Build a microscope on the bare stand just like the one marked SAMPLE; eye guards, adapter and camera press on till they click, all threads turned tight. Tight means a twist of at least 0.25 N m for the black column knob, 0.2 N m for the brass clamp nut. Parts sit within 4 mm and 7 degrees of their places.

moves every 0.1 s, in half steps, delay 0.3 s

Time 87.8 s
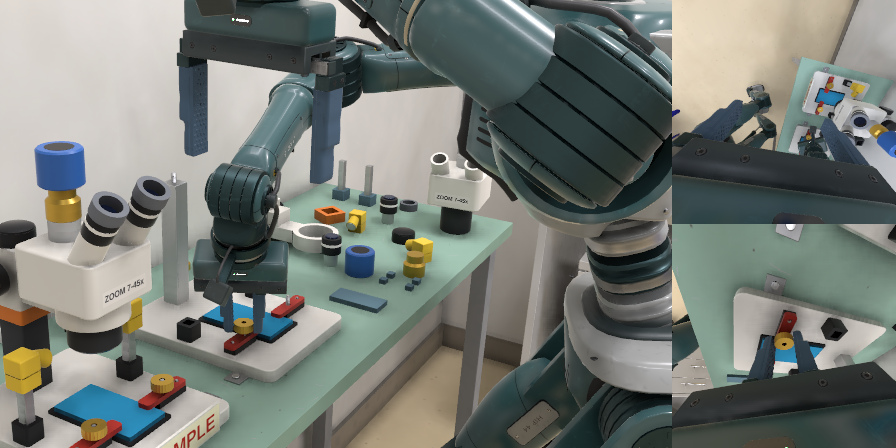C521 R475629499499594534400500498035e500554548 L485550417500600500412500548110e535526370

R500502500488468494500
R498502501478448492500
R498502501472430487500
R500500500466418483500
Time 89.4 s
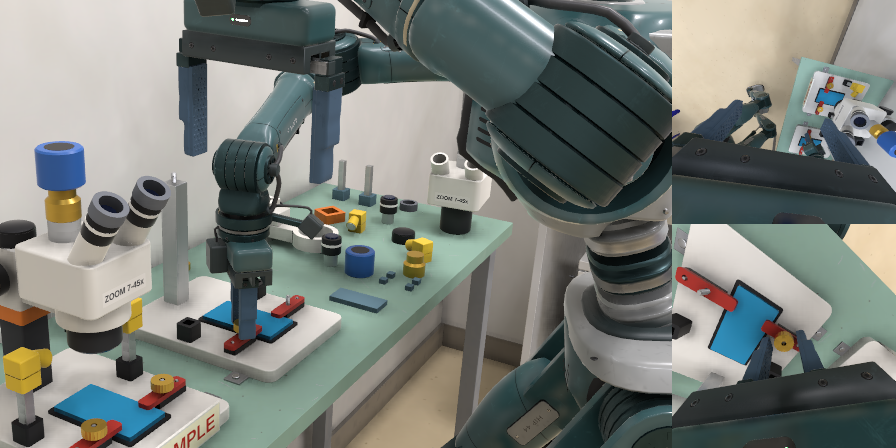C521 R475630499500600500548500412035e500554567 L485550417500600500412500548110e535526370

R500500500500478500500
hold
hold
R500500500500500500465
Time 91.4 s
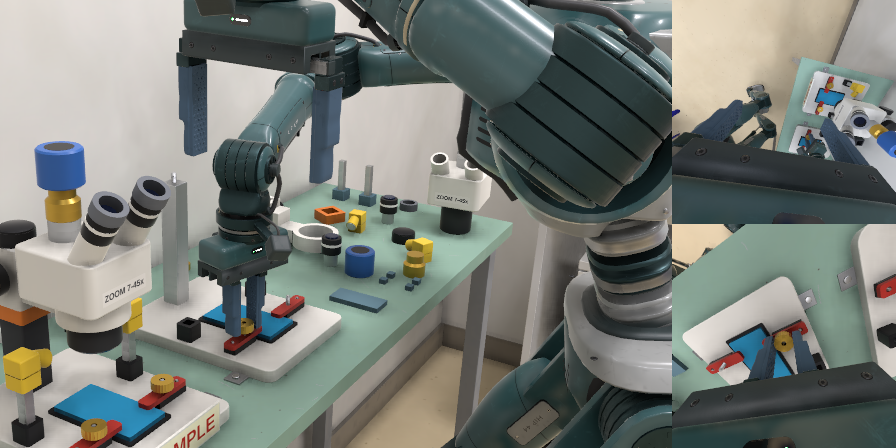C521 R475630499500600500418500443025e501555567 L485550417500600500412500548110e535526370

R499500498500618500500
R499500498500618500500
R499500498500618500500
R499500498500616500500
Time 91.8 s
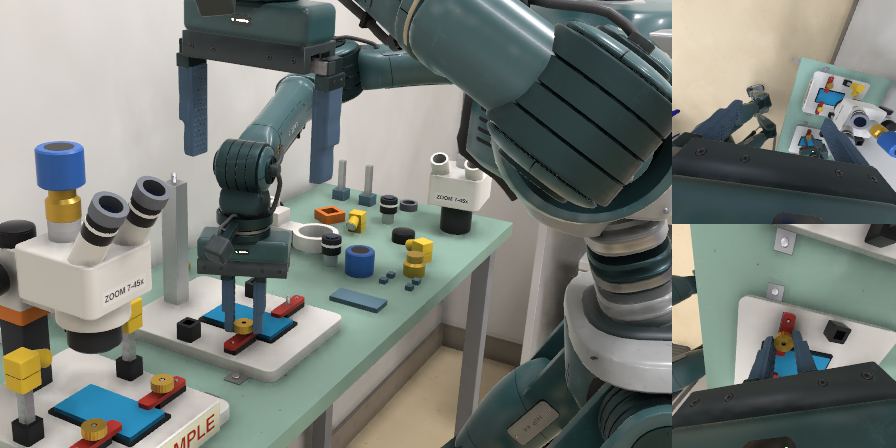C521 R475630499500600500403500525025e501557568 L485550417500600500412500548110e535526370

R499500498500616500500
R497500500500618500500
R497500500500618500500
R497500500500618500500
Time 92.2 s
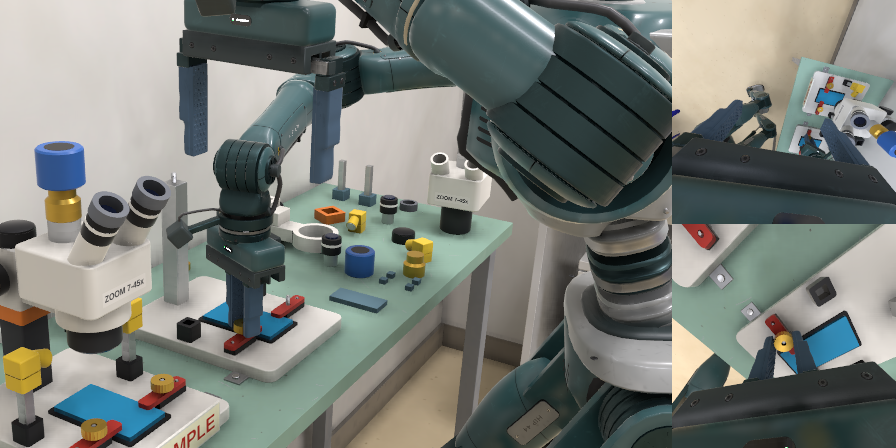C521 R475630499500600500455500589025e501559568 L485550417500600500412500548110e535526370

R497500500500616500500
R497500500500616500500
R497500500500618500500
R498500501500618500500
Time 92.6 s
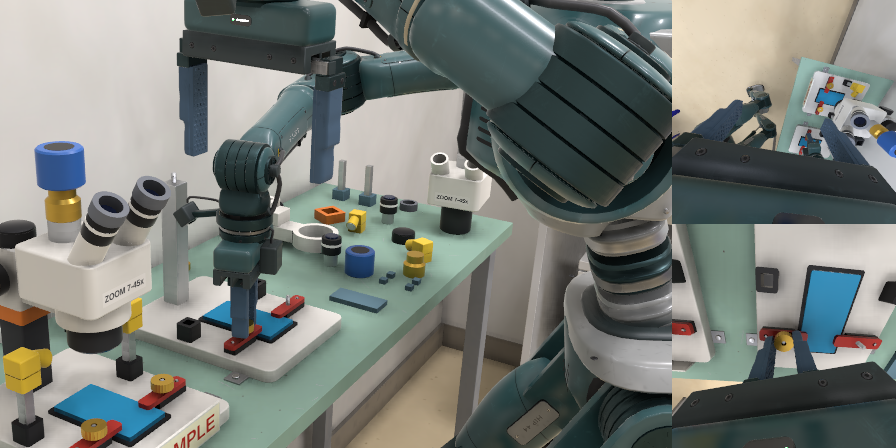C521 R475630499500600500538500593025e502562568 L485550417500600500412500548110e535526370

R498500501500618500500
R498500501500610500500
R498500501500570500500
hold
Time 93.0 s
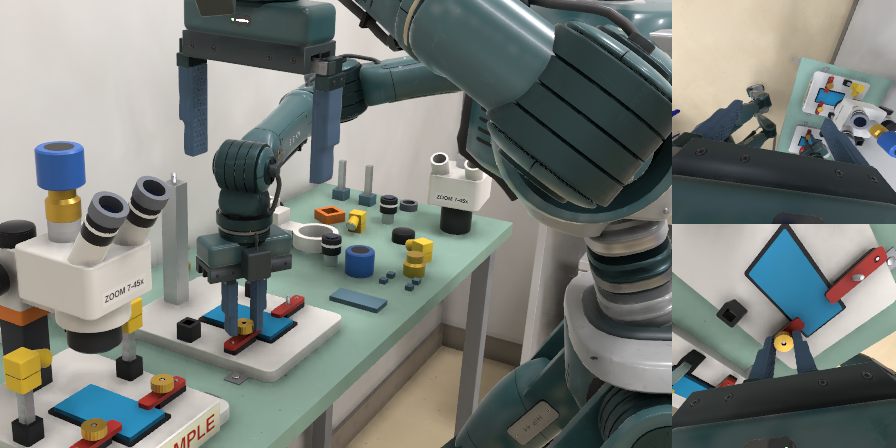C521 R475630499500600500595500531025e503565568 L485550417500600500412500548110e535526370

hold
hold
R498500501501500502510
R498500501501500502508
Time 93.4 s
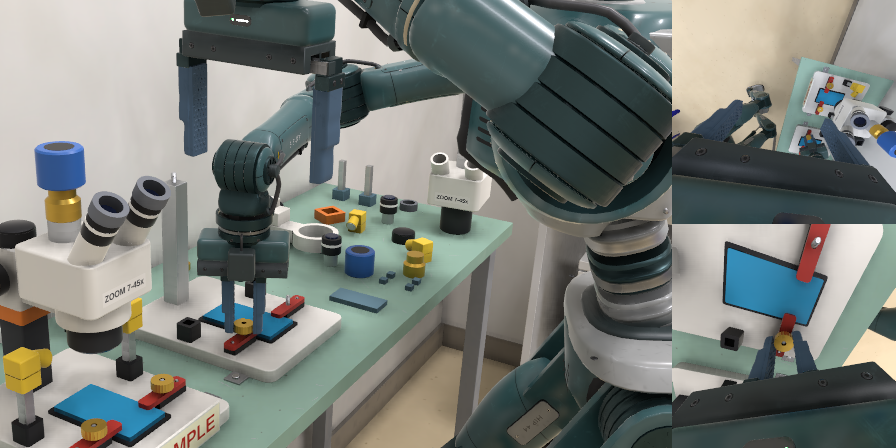C521 R475630499500600500600500501025e503566568 L485550417500600500412500548110e535526370

hold
hold
R502500499499474498500
R502500499499430498500
R500502500500396500500
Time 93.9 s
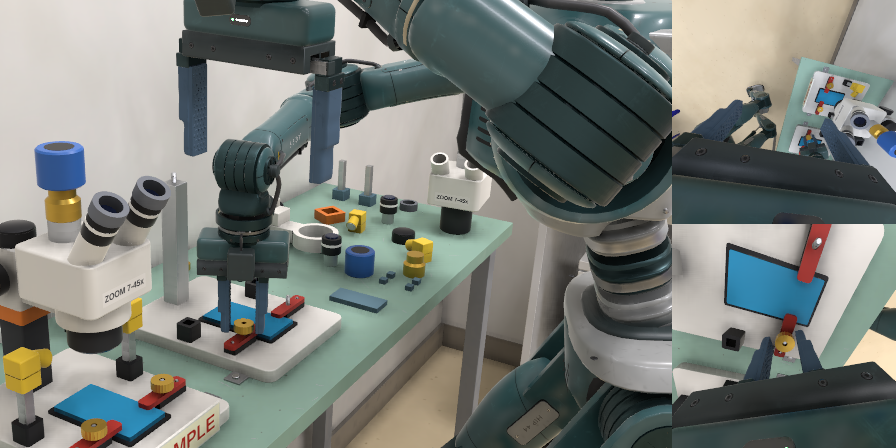C521 R475630499499600500600501501033e503566568 L485550417500600500412500548110e535526370

R500500500500384500500
R500500500500382500500e494478499
R500500500500384500500
R500500500500384500500
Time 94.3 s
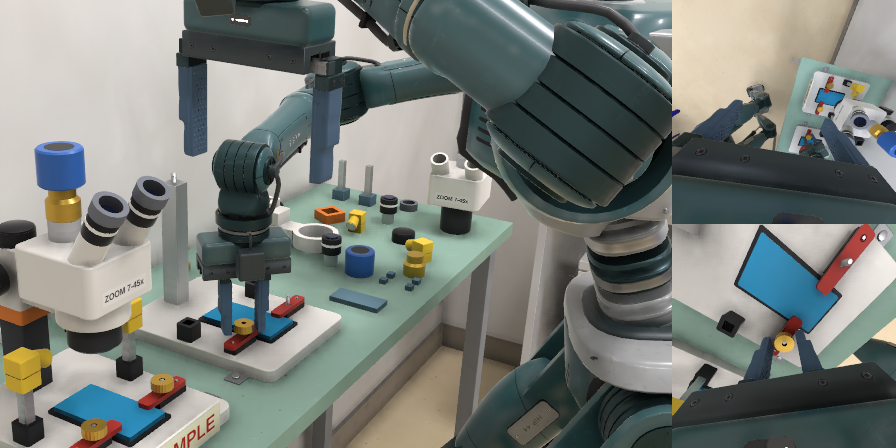C521 R475630499500600500585500553033e502564568 L485550417500600500412500548110e535526370

R502500499500382500500
R500500500500382500500
R500500500500384500500
R500500500500384500500
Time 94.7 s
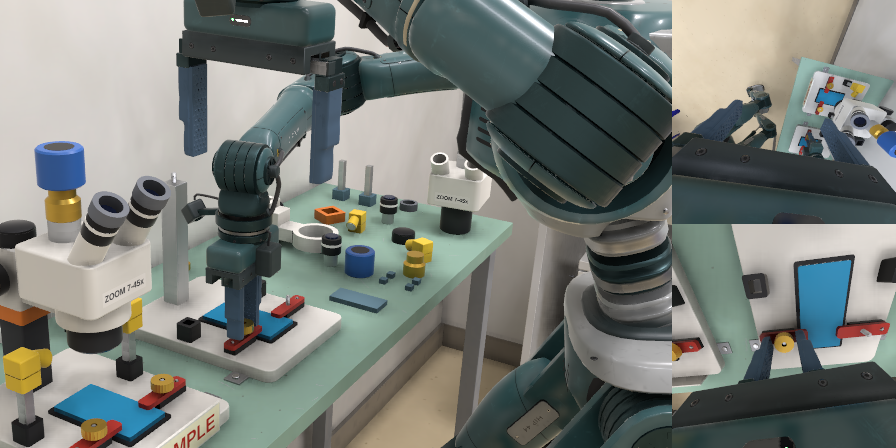C521 R475630499500600500516500599033e502560568 L485550417500600500412500548110e535526370

R500500500500382500500
R500500500500382500500
R500500500500384500500
R500500500499384498500
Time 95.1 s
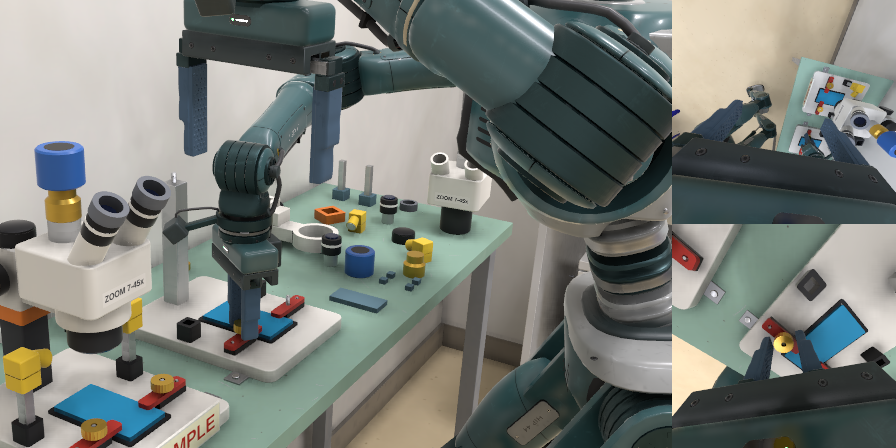C521 R475630499499600500436499577033e501558568 L485550417500600500412500548110e535526370

R500500500499384498500
R500500500500382500500
R500500500500382500500
R500500500500384500500
